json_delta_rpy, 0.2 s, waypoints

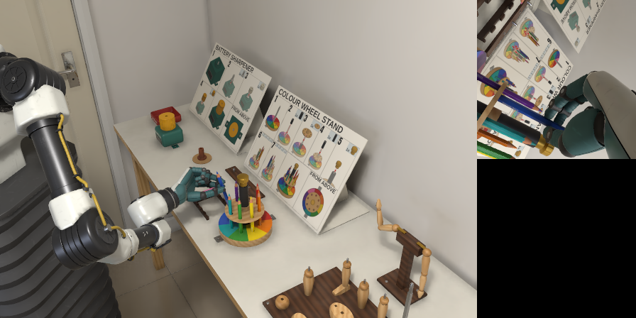R 291 -448 952, 45 -89 -4, 89 45 5, 7, tips 16 35 124, 24 58 125, 7 56 125, -10 40 64, -21 39 57. Base. Camera -662 -943 1746, 76 35 -55, 38 -92 -5

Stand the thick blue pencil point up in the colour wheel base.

{"arm": {"position": {"x": 6.6, "y": -6.4, "z": -1.5}, "rotation": {"roll": 3.3, "pitch": 3.8, "yaw": 0.1}, "grip": 0.00, "thumb": {"thumb_x": 0.4, "thumb_y": 3.0, "thumb_z": -0.8}, "index": {"index_x": -0.2, "index_y": -1.1, "index_z": -0.4}, "middle": {"middle_x": -0.1, "middle_y": -1.5, "middle_z": -0.6}, "ring": {"ring_x": -0.1, "ring_y": 0.1, "ring_z": 0.4}, "little": {"little_x": -0.5, "little_y": 0.0, "little_z": 0.7}}, "base": {"forward": 0.0, "left": -0.1, "turn_left": 0.0}}
